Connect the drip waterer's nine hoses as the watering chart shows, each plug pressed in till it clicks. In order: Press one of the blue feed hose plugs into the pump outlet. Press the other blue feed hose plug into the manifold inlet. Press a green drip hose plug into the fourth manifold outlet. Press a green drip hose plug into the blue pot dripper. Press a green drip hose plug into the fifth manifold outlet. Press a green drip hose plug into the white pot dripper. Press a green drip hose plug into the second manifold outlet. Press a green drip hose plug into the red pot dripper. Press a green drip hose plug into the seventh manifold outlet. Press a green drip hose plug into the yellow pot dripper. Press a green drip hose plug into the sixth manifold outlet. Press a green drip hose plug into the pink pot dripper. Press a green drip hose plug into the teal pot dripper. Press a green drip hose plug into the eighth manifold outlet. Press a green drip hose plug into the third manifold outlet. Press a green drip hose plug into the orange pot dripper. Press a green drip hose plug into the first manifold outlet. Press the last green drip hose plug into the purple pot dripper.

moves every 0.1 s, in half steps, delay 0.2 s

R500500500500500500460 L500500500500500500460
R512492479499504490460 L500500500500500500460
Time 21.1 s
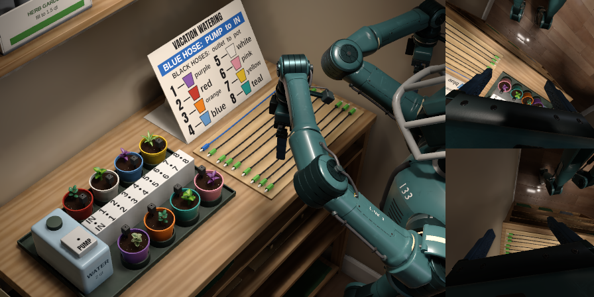C543 R637805646499600500472500404110e575757605 L539787562499600500472499404110e549744489

R530478445499508474460 L498502498502498500460
R544454422498512460460 L496502496502496500460
R551428415498518447460 L495504493500494500460
R550406427498522441460 L494506495500494500460
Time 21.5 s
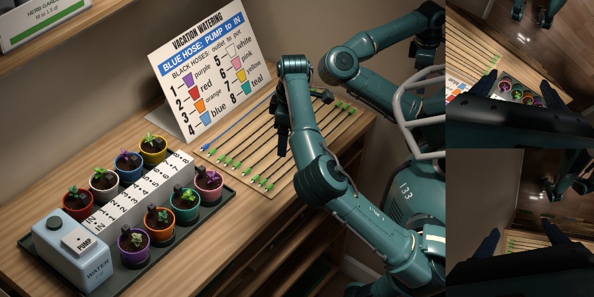C543 R643799636517599499467505406079e571762600 L539787561499600500473500404081e549744488

R539390450498522441460e482542484 L494506495500492500460
R526376465498524439461e490536499 L493506491500490500460
R511368471498526439500 L491508489500488500468
R494370465498528439500 L489510489500486500500
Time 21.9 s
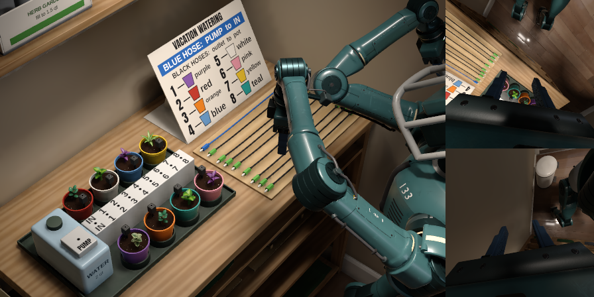C543 R652776624556582493458522412043e567771595 L538788560499600500479500402045e548744486

R477376455496528441500 L487510489500484502500
R460386441494530443500e495548512 L487510487500484502500
R447398430494534445500e495552510 L486512484500482500500
R434412421496536447500e497556510 L486512484500482500500
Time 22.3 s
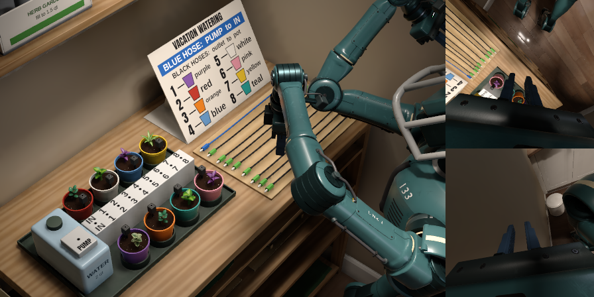C543 R646747612585547475453542422022e566781599 L535791557498600500492500400022e548744483

R420426417495538451500e499554508 L486512484500482502500
R408438416494542457500 L484514484500480502500
R398448419494546461500 L484514484500478500500
R387460426496550465500 L484514484500478500500
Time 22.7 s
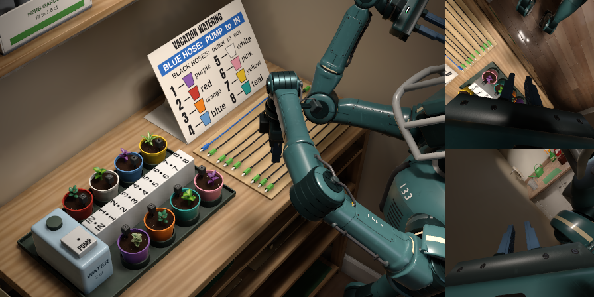C543 R631733596586519452451556433022e566792601 L532793553497600500505500400022e547745480

R380470435499554470500e514532536 L484514482500480502500
R373480446503558472500e516522538 L484514482500480502500
R366490458505560476500e518516540 L484514482500478502500
R361500467508560481500e520512542 L484516482500478500500
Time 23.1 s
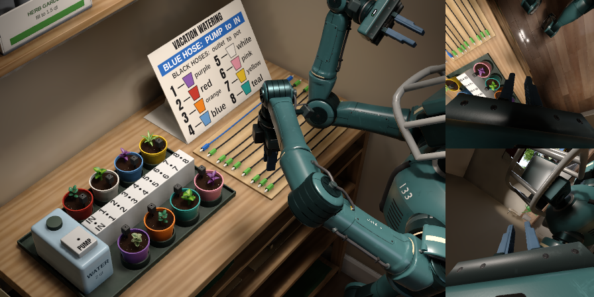C543 R603726580559500419442570457022e568799608 L528797549496600499523500403022e546745477

R360510475512560485500e521504545 L484514482500478500500
R359520479515558490500e520498540 L484514482498478502500
R361530483519558492500 L484514482498480502500
R365540486524556499500e525490545 L484514482500480500500
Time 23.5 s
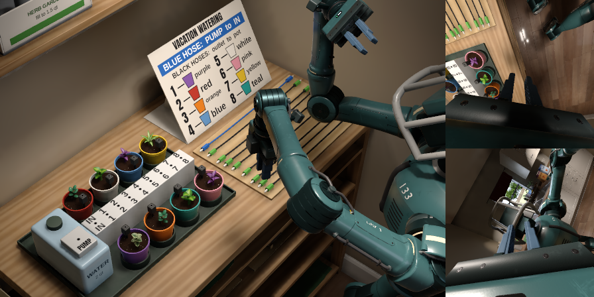C543 R576728574526503403438578486022e572800616 L525800546496600498538500407022e545745474

R367548486528552503500e524486541 L484514484500480500500
R371554488531546507500e512482521 L486512484500480502500
R372560489537540510500 L486512484500482502500
R379564487543534513500 L486510484500482500500
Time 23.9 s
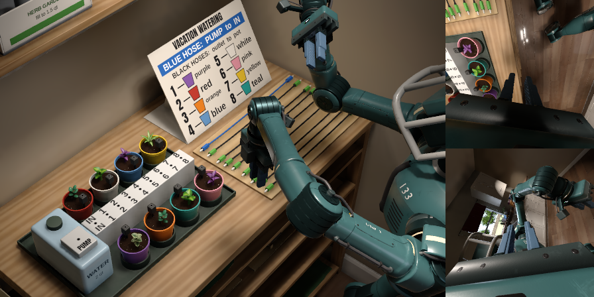C543 R547738570489523403439575525022e576797623 L521803542496600497551500414022e545746471

R383568488546528517500 L487512487498484500500
R387572488548520517500 L489510489498486500500
R391576488553512516500 L489510489500486502500
R396580491557504512500 L489508489500486502500
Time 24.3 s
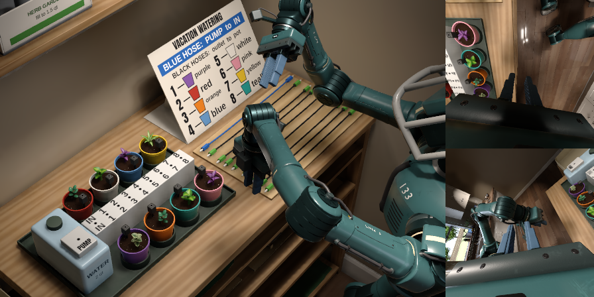C543 R522753567467550420440554559022e575792621 L519805539496600496561500421022e544747470

R400586491561498510500 L491506491500488500500
R408594498562492505500 L493506493500492500500
R417600505562488499500 L495506493500494500500
R434590513555486496500 L496504496500494500500e504494500
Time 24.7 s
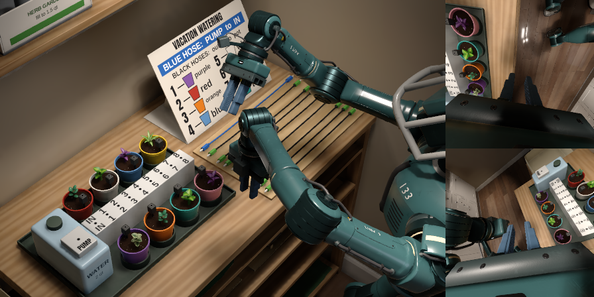C543 R500772564464577448435519574022e570783612 L517807537496600496568500427022e544747469

R456570515541488492500 L498502498
R476542514525494495500 L500500500
R491516507512498499500
R500502504504500500500
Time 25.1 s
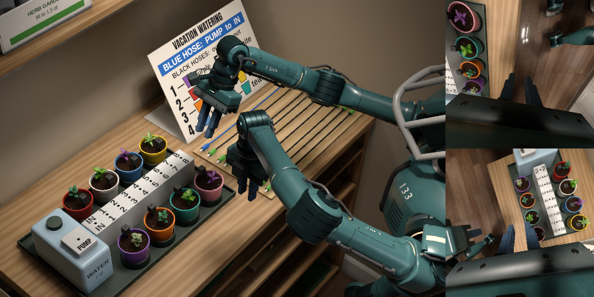C543 R490788566471591471429500571022e567777602 L516807536496600496570500429022e545746469

hold
hold
R498500500 B502499496
B506496486
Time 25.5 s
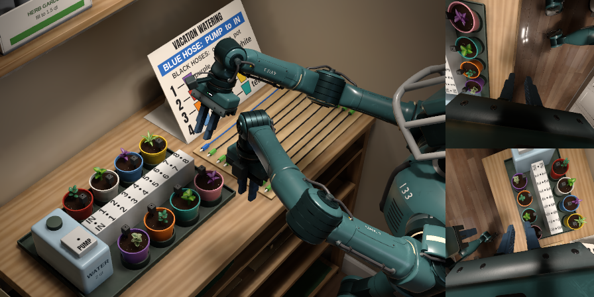C543 R490788567471592473429498571022e567777601 L516807536496600496570500429022e544746469

B511493472
B517489458
B522486446
B525483437
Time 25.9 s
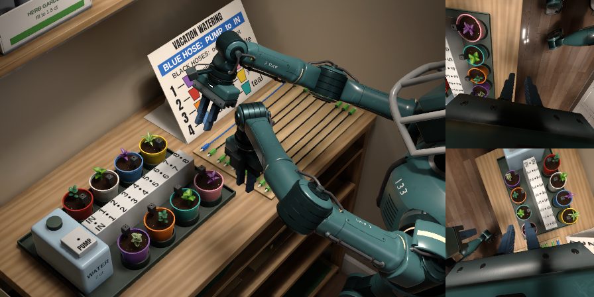C543 R490788582469592475435498576022e570777610 L514807549495600496564500423022e537746480

B527482432
R502500500 B528481429
B528481428
B527481430
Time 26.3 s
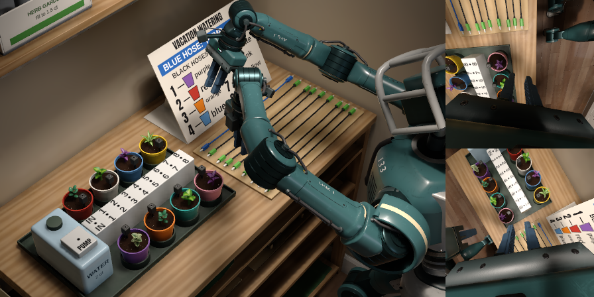C543 R497788622464592482452498588022e581777633 L514807585495600497547500412022e522746512

B525483436
B522485445
B518489455
B513492467
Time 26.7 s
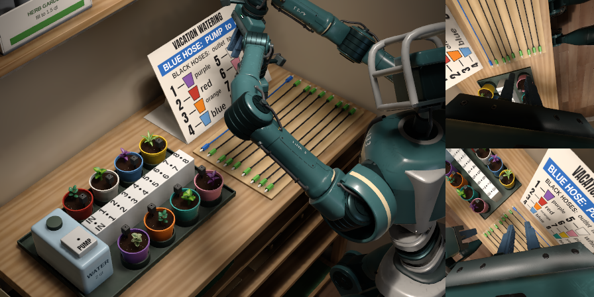C543 R512788658461592489470499595022e596777653 L521807619494600498529500404022e515746546

B507495481
hold
hold
hold
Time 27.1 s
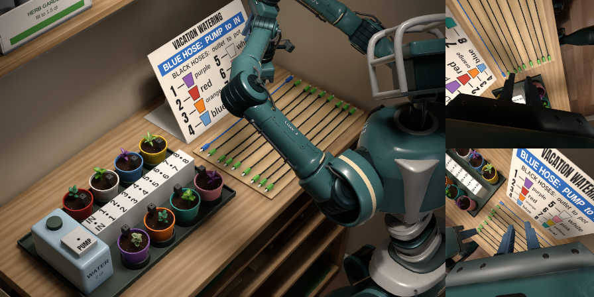C543 R518788670461592492476499597022e602777659 L525807630494600498523500403022e514746557

hold
hold
hold
hold
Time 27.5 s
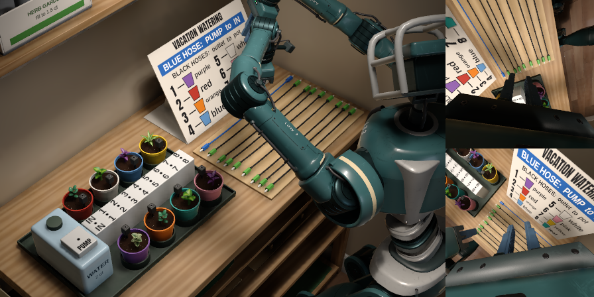C543 R518788669461592492476499597022e602777658 L525807629494600499523500403022e514746557

R513522511501494492500 L490516501500494504500
R526548525502488484500 L477532504497488508500
R536574538505482476500 L467548507497484510500
R544588545507478473500 L459554508497480512500
R547592547511476473500 L457558510495478512500
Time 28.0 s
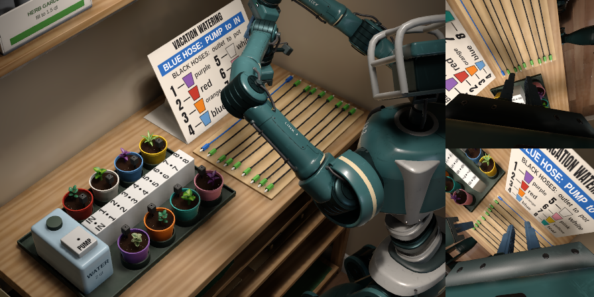C543 R522795673469595491470499595022e603780659 L521812630490599497529500404022e513748559

R547592549513476473500 L459558512495478512500
R545592549513476473500 L459556512495478514500
R545592549515476473500 L459554512495480514500
R545586551517476474500 L460554514495480514500e502540534
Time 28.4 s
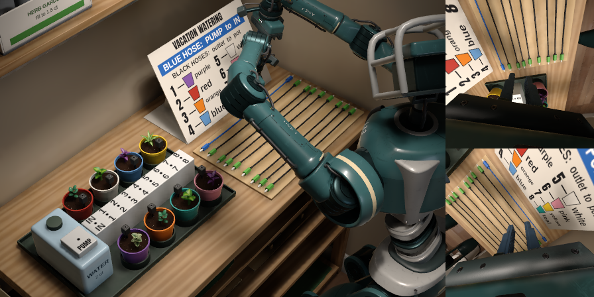C543 R533818685493600496451500587022e604786662 L511826632481598490546499411022e514754566

R543580553517478474500 L462554514493480511500e502548536
R539576552519478474500 L462552514493480511500e504550537
R537570552521478476500 L462548514493480511500e504556535
R538562554521478476500 L465548512493480509500e508558537
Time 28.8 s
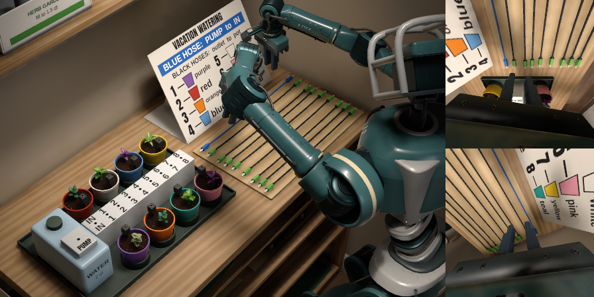C543 R541834695510599508438500579022e605793662 L503837635476595482558499418022e515764574

R536554556520480478500 L466546513493480509500e516554536
R531544552520482480500 L470540513493484509500e519552532
R527534545520484482500 L477534510495488508500e513552528
R520522536517486488500 L481526508495490506500
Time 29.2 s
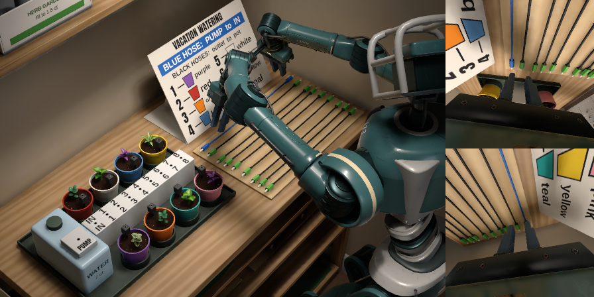C543 R549848707524594526426500567022e605798662 L495847638472592473570500428022e517776582

R515516528513490491500 L485520506496492504500
R510510519509494493500 L491514505498494504500
R507506513505496494500 L494510503
R503502506502498498500 L496504502500498500500
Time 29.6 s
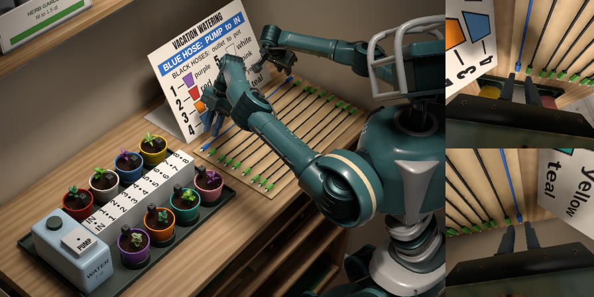C543 R553853714529588539420500560022e606801663 L492852639471590467575499434022e521784586

R502502504502500500500 L498502500
hold
L500500500
hold
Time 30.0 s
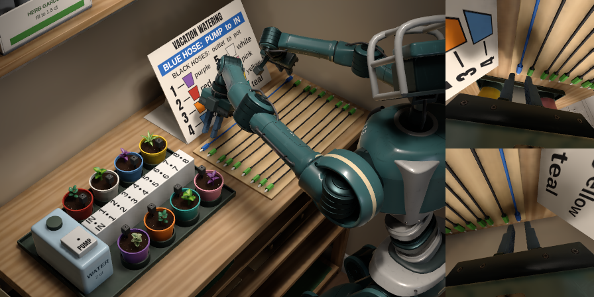C543 R554853716530586541419500559022e606801663 L491853639472590467576500435022e521785587

hold
R507510507511500491500 L491514491491500509500
R515520512520500484500 L482528482480500518500
R513526511520502486500 L482534482480502518500
R509526511515502490500 L487530489487502513500
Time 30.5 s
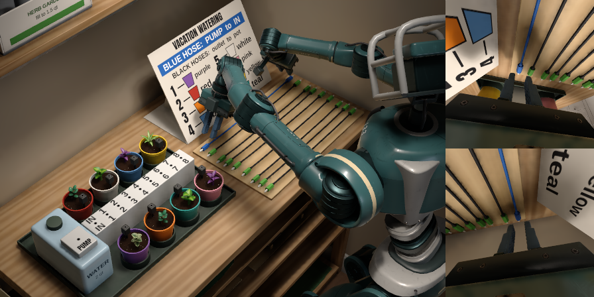C543 R555855717534583545419500559022e605803662 L490855638467587462576500435022e524789589

R506526505509500493500 L493528491493500507500e511540509
R504524502504500496500 L496528496496500504500e510538503
R502520502 L496522498e508528503
R500516500 L500514500
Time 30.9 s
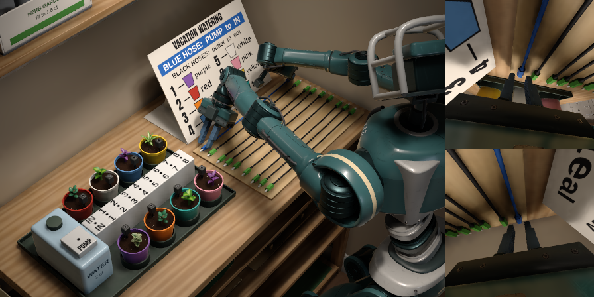C543 R557860719539575553420500560022e603806659 L487862636461580455575500434022e528798591

L500508500
hold
hold
hold
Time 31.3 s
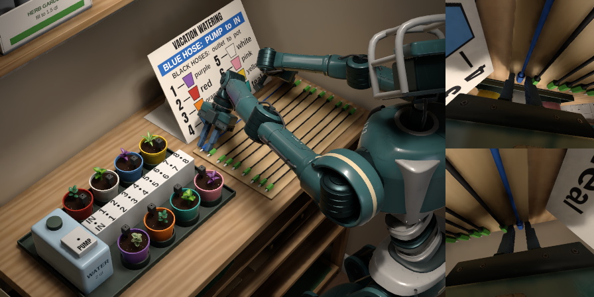C543 R557863719540575553420500560022e602807658 L487864636460579454575500434021e529799591

R500500502500500500478 L500508500500500500479
hold
hold
hold
R498500500 L498506502502500498500
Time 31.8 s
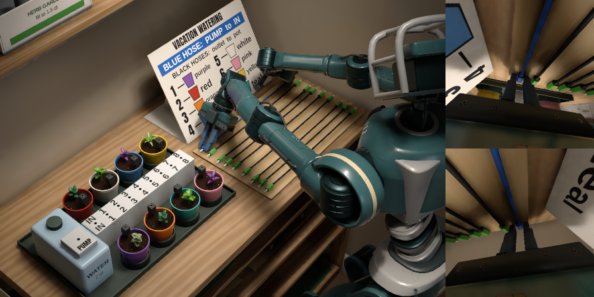C543 R557863719539575553420500560014e602807658 L487863635459579454575500434014e529800592

R498490498498500502500 L498496502504500496500
R495476493494500503500 L500482502507500495500
R490460481489502507500 L500462500511500491500
R487450468487504511500 L500450498516498486500
